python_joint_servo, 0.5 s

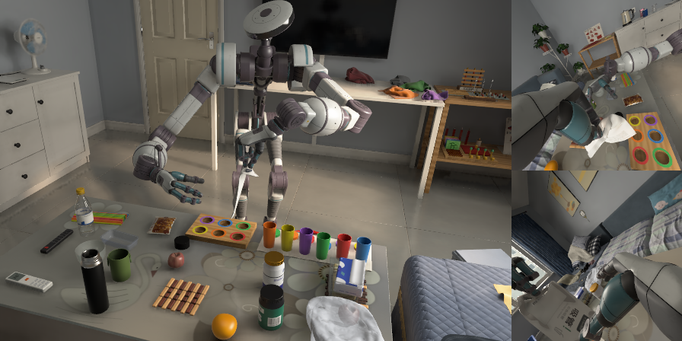R joints 54 40 -8 86 109 -51 12, 803 -286 286, 1 97 -25, 100 -1 0, 114, tips 21 -10 153, 30 123 156, 6 127 154. L joints 109 22 -66 80 98 -69 -30, 801 -102 389, -11 -13 -99, -13 99 -11, 0, tips 19 -46 153, 26 -64 155, 8 -56 79. Torso joints 267. Camera 2145 -167 967, -91 7 -41, 6 100 3
right.servo_j([0.940, 0.694, -0.147, 1.507, 1.898, -0.898, 0.212])
right.gripper.move(0.114)
right.move_thumb(0.021, -0.010, 0.153)
right.move_index(0.030, 0.123, 0.156)
right.move_middle(0.006, 0.127, 0.154)
left.servo_j([1.906, 0.390, -1.150, 1.403, 1.717, -1.204, -0.528])
left.gripper.move(0.000)
left.move_thumb(0.019, -0.046, 0.153)
left.move_index(0.026, -0.064, 0.155)
left.move_middle(0.008, -0.056, 0.079)
torso.move(0.267)

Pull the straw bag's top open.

right.servo_j([0.941, 0.691, -0.136, 1.505, 1.914, -0.905, 0.219])
right.gripper.move(0.086)
right.move_thumb(0.021, 0.003, 0.153)
right.move_index(0.030, 0.107, 0.155)
right.move_middle(0.006, 0.106, 0.155)
left.servo_j([1.780, 0.485, -1.062, 1.431, 1.832, -1.079, -0.395])
left.move_thumb(0.026, -0.082, 0.138)
left.move_index(0.032, -0.030, 0.138)
